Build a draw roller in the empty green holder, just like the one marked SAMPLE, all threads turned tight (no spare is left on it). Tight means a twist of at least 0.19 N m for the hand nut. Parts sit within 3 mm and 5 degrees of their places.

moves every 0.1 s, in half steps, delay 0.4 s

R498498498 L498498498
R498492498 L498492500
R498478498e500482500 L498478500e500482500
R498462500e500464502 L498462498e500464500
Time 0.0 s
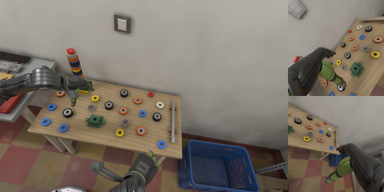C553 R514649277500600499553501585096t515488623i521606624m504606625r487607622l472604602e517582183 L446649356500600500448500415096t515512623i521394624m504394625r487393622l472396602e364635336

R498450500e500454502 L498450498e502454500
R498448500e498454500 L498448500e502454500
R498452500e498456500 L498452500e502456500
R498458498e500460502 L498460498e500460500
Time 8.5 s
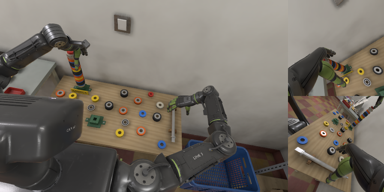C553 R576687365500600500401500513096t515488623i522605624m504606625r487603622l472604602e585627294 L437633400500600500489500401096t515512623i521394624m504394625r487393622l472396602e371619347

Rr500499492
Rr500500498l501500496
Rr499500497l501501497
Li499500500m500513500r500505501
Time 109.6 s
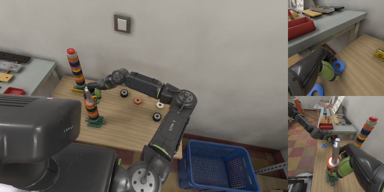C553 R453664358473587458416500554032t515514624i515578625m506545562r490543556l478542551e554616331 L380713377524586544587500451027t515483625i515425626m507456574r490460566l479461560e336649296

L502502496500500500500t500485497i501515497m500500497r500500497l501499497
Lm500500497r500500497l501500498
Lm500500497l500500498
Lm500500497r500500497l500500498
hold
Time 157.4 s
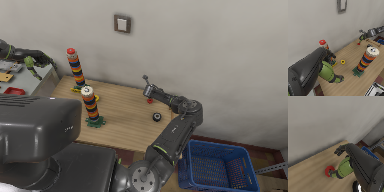C553 R546706406488596524589500545061t515509624i523586625m506586625r490540566l479539560e563622324 L406633375544587478455500411047t515496625i515410626m506457574r490459566l478461559e333624308

R479498490489468489500
R467500481489470489500
R462500479491470489500
R464500479493474489500
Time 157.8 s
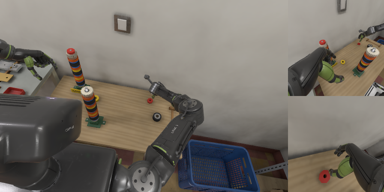C553 R550706409490599512577500564057t515512624i523584625m506584625r490540566l479539559e563621324 L406633375544587478455500411047t515496625i515410626m506457574r490459566l478461559e333624308

R469500481495478492500
R481500488496484496500
R490500495496490498500
R496498498498496498500
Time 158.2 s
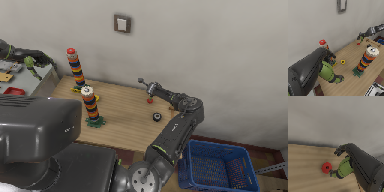C553 R543707405497600503560500580059t515510624i523584625m506584625r490540566l479539560e563619325 L406633375544587478455500411047t515496625i515410626m506457574r490459566l478461559e333624308

hold
hold
R502506498t500505500i500495500m500495500
R502514498500502500500
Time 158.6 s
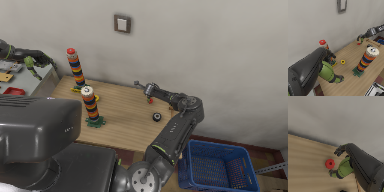C553 R539707403500600499551500586059t515510624i523584625m506584625r490540566l479539560e562618325 L406633375544587478455500411047t515496625i515410626m506457574r490459566l478461559e333624308

R500526498t500505500i500495500m500495500
R502532498t500504500i500495500m500495500
R502528498t500504500i500495500m500495500
R500518498502502500500t500504500i500495500m500495500
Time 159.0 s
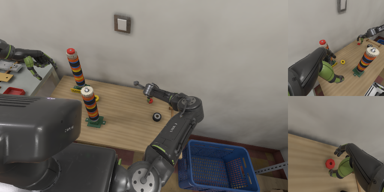C553 R539708403501600499551500586054t515512624i523582625m506582625r490540566l479539560e562618326 L406633375544587478455500411047t515496625i515410626m506457574r490459566l478461559e333624308

Rt500504500i500495500m500495500
Rt500504500i500495500m500495500
Rt500504500i500495500m500495500
Rt500499500i501500500m500498500
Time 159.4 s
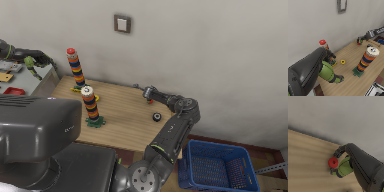C553 R539714403501600499552500586043t515517624i523575625m506575625r490540566l479539560e560622326 L406633375544587478455500411047t515496625i515410626m506457574r490459566l478461559e333624308

Rt500505499i500498499m500498499r500500499l500500499
Rt501511498i499496499m500496498r500500497l500500498
Rt501516497i499493499m500494498l500500497
Rr500500497
Ri500492498m500493498r500500497l501500497
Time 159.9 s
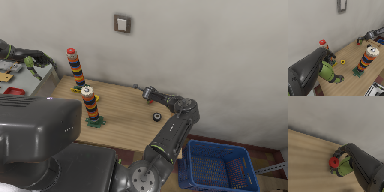C553 R539715403501600500552500585036t515519625i524571626m506571626r490540566l479539560e560623327 L406633375544587478455500411047t515496625i515410626m506457574r490459566l478461559e333624308

Rr500500497
Rr500500497l501501498
Rt501515497i499493499r500500497l500500498
hold
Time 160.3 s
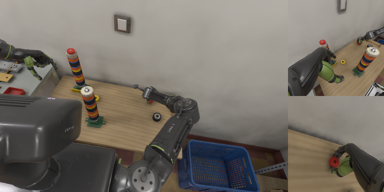C553 R539715403501600500552500585034t515521624i524571625m506571625r490540563l479539557e560623327 L406633375544587478455500411047t515496625i515410626m506457574r490459566l478461559e333624308

Rr500501498l500500498
R500486496500496500500
R498472496500490500500
R493454491500482500500r499501499l500501499
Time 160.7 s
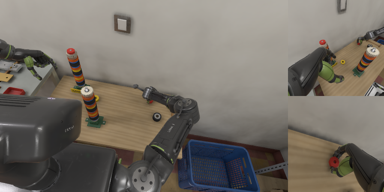C553 R539715403501600500552500585034t515521624i524570625m506570625r491540559l479540554e560623327 L406633375544587478455500411047t515496625i515410626m506457574r490459566l478461559e333624308

R487444487500474500500
R479440482500466500500e526456480 Le502502502
R476442480500462500500r500501499l500501499e524454478
R474446480500462502500e524468476 Le500496500
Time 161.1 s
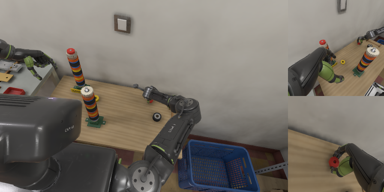C553 R539712402501600500549500587034t515521624i524570625m506570625r491541558l479539552e561622326 L406633375544587478455500411047t515496625i515410626m506457574r490459566l478461559e333624308

R474452476498462502500e528486472
R474450478500462500500e526484472
R472456478500462500500
R472456478500462502500
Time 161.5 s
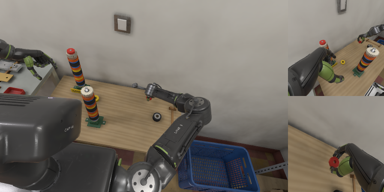C553 R535700400501600501528499596034t515521624i524570625m506570625r490542557l479541551e567613321 L406633375544587478455500411047t515496625i515410626m506457574r490459566l478461559e333625308

R472456478500462502500
R470458475500462500500
R470458475500462500500
R472460476498462500500
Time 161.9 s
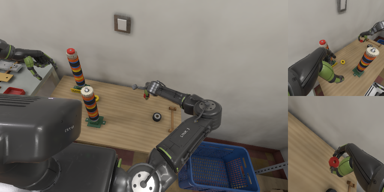C553 R528690395501600500499500600034t515521624i524570625m506570625r490542556l478541551e572609316 L406633375544587478455500411047t515496625i515410626m506457574r490459566l478461559e333624308

R472460476498462500500e503478490
R472460476500462500500e503482492
R472460476500462500500e502490494
R472460476500462502500e502498496
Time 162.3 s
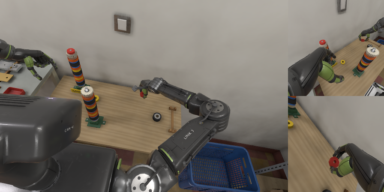C553 R522681390500600500471500596034t515521624i524570625m506570625r490542556l478541551e574604312 L406633375544587478455500411047t515496625i515410626m506457574r490459566l478461559e333624308

R470462475500462502500
R470462475500462500500
R470462473500462500500
R472462474500462500500
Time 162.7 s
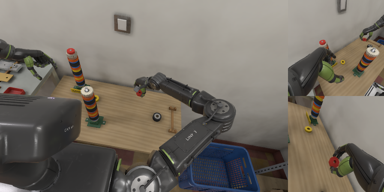C553 R515673386501600500445501584034t515521624i524570625m506570625r490542556l478541551e575600310 L406633375544587478455500411047t515496625i515410626m506457574r490459566l478461559e333624308

R472462476500462500500
R472462476500462500500
R472462476500462500500
R472464476500462500500e485494517
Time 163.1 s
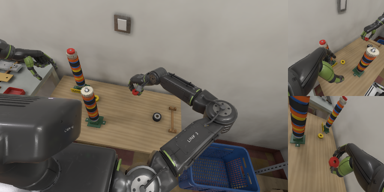C553 R509665381500600500424500565034t515521624i524570625m506570625r490542556l478541551e576600309 L406633375544587478455500411047t515496625i515410626m506457574r490459566l478461559e333624308

R470464475498462500500e483488517
R470462475500464500500
R470462475500464500500
R472462476500462500500
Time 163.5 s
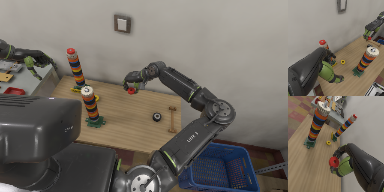C553 R502657376500600500409500541034t515521624i524570625m506570625r490542556l478541551e574601311 L406633375544587478455500411047t515496625i515410626m506457574r490459566l478461559e333624308

R472464476498462500500
R470464475498462500500
R468464475500462502500
R468466475500464500500e468488523
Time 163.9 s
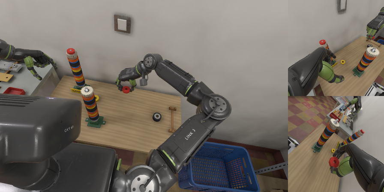C553 R495649371500600500401500514034t515521624i524570625m506570625r490542556l478541551e571599315 L406633375544587478455500411047t515496625i515410626m506457574r490459566l478461559e333624308

R470468477500464500500e464484525
R468468477500462500500
R466468477500462500500
R466470479500464500500
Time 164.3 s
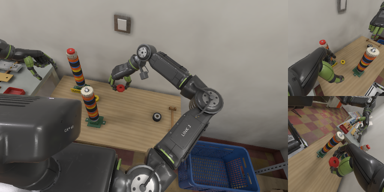C553 R489641366500600500401500485034t515521624i524570625m506570625r490542556l478541551e565598320 L406633375544587478455500411047t515496625i515410626m506457574r490459566l478461559e333624308

R466472479500464500500
R464474479500462500500
R459476481500462500500e442486525
R457478482500462500500e438486523
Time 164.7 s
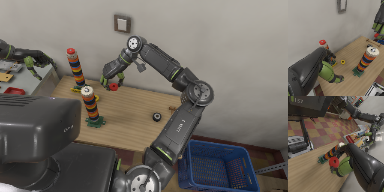C553 R481635362500600500409500458034t515521624i524570626m506570625r490542556l478541551e557595326 L406633375544587478455500411047t515496625i515410626m506457574r490459566l478461559e333624308

R457480482500462500500e434490523
R453484484500462500500t502515497i499492498r500501499l500501500e430494520
R451488486500464500500e424498522
R445494489500464500500e418498517
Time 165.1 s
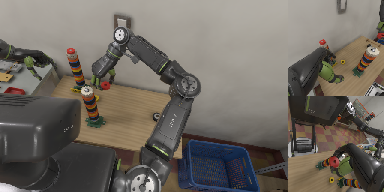C553 R472629358500600500425500434034t515521624i524570625m506570625r490542556l478541551e546593331 L406633375544587478455500411047t515496625i515410626m506457574r490459566l478461559e333624308

R443500491500464500500
R444506493500468500500
R452510498500474500500e426498502
R466508499502484500500
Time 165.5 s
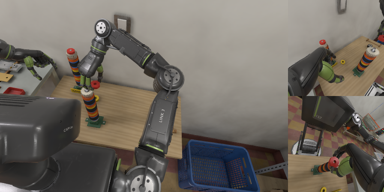C553 R462626355500600499446499416034t515521624i524570625m506570625r490543556l478542551e531592336 L406633375544587478455500411047t515496625i515410626m506457574r490459566l478461559e333624308

R478504498502490500500
R490502497
hold
hold
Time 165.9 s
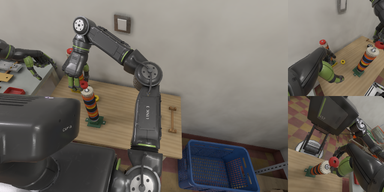C553 R450628355500600499468499405034t516521624i524570625m506570625r490543556l478542551e514592338 L405633375544587478455500411047t515496625i515410626m506457574r490459566l478461559e333624308

R504498498
R506498499
R508500501
R510502501
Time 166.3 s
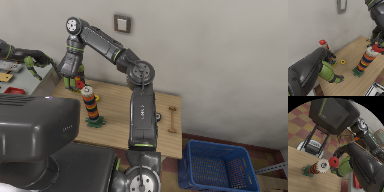C553 R446628355500600499472499404034t516521624i524570625m506570625r490543556l478542551e510592338 L406633375544587478455500411047t515496625i515410626m506457574r490459566l478461559e333624308

R512502501
R514500501
R514500503
R512502503
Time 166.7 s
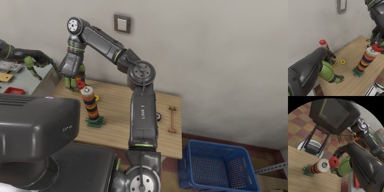C553 R447629355500600499472499404034t516521624i524570625m506570625r490543556l478542551e510592338 L406633375544587478455500411047t515496625i515410626m506457574r490459566l478461559e333624308

R512502501
R512502501
R512504501
R510504501
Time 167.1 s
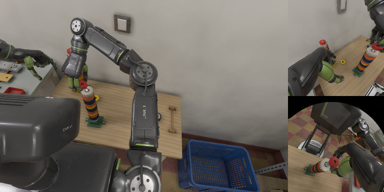C553 R450629356500600499472499404034t516521624i524570625m506570625r490543556l478542551e512593339 L406633375544587478455500411047t515496625i515410626m506457574r490459566l478461559e333624308

R508502499
R504502498
R502504498
R502506496
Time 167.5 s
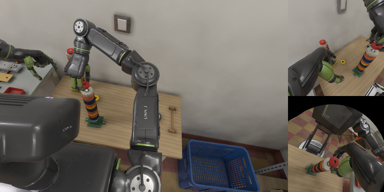C553 R452631357500600499472499404034t516521624i524570625m506570625r490543556l478542551e514593339 L406633375544587478455500411047t515496625i515410626m506457574r490459566l478461559e333624308

R502506496
R502508498
R502510498
R502510498
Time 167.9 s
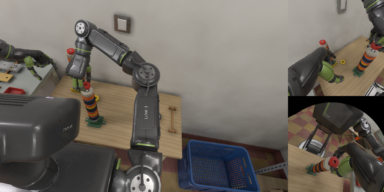C553 R452632357500600499472499404034t516521624i524570625m506570625r490543556l478542551e514594339 L406633375544587478455500411047t515496625i515410626m506457574r490459566l478461559e333624308

R502508498
R502506496e498500500
R502504496e496496500
R502498498e494502501
